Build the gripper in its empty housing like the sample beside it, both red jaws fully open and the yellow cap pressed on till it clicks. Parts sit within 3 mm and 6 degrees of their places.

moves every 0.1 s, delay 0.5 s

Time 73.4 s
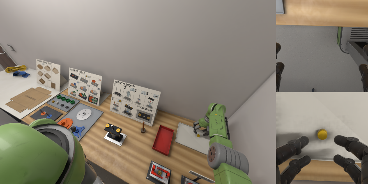C542 R615691349500600500405500531039t519472646i518527647m482527647r482472647e581617281 L409660298500600500592500462126t518574647i518426647m482426647r482574647e464625253

R500514499e502494505
R500516499t500504500e502495505
R500511499t500503500i500495499m500495499r500505499e502497503
R499506498500500500500t500510497i500485495m500485495r500515495e501501501
Rt500501500i500497499m500496499r500503499e500500501
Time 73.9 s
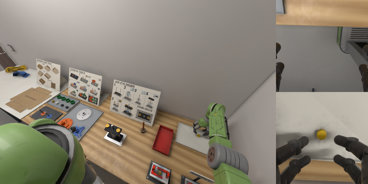C542 R615691349500600500405500531039t519472646i518527647m482527647r482472647e581618281 L409660298500600500592500462126t518574647i518426647m482426647r482574647e465625253

Ri500504501m500503501r500497501
Rt500495502
R500499499t500498501
hold
Rt500508500i500491500
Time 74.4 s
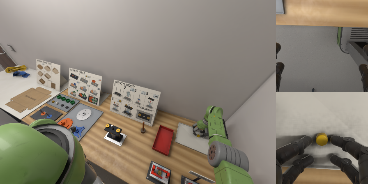C542 R615697349500600500405500531024t519479646i518519646m482519646r482481645e581617282 L409660298500600500592500462126t518574647i518426647m482426647r482574647e464625253

Ri500491500m500501500
hold
Ri500496500
Rt500504499i500494499
Rt500505499i500491498
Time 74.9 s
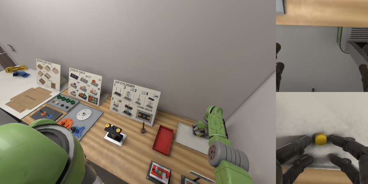C542 R615697349500600500405500531029t519477647i518522646m482521646r482478646e581617282 L409660298500600500592500462126t518574647i518426647m482426647r482574647e464625253

Rt499506499i500489498
Rt499507498i500488497
Rt499508497i500487496
Rt500509496i500486494
hold
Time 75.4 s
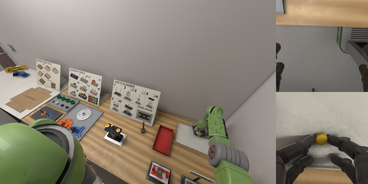C542 R615697349500600500405500531016t519484647i518516647m482522646r482478646e581617282 L409660298500600500592500462126t518574647i518426647m482426647r482574647e464625253

hold
R499492498
R497483497500499500500
R487475491500493500500
R474473482500487500500
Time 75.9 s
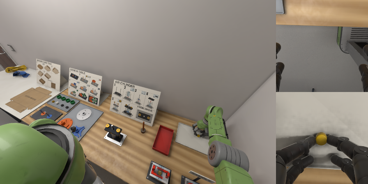C542 R615697349500600500405500531014t518485647i518514648m482522646r482478646e582616282 L409660298500600500592500462126t518574647i518426647m482426647r482574647e465625253

R461476473500482500500e473523468
R455480468500479500500
R451484467499477500500
R451487467499477501500
R451488467498477501500
